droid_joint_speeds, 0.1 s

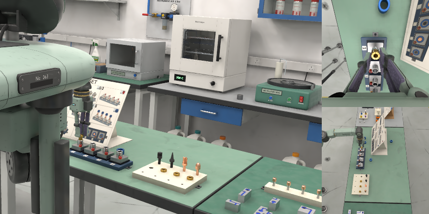R joints -52 106 94 64 74 94 -89, 825 209 92, 0 0 -100, 97 -23 0, 21. Torso joints 606. Base. Camera -605 -614 584, 92 31 -22, 34 -94 7

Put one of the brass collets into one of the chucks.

[-0.01, -0.03, 0.02, 0.03, 0.02, -0.04, -0.01, 0.89, 0.000, 0.000, 0.000, 0.00]
